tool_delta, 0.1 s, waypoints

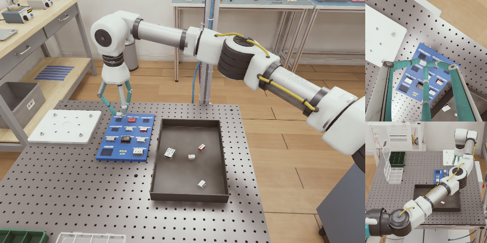R -215 530 627, -6 100 2, 100 6 -4, 14, tips 0 -26 200, 5 4 200, -6 3 200. Base. Camera 1482, 0 67 74, 100 -1 0

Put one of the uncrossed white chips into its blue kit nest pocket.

R506489517494498500486t500504499i499497499m501497499 B500500500
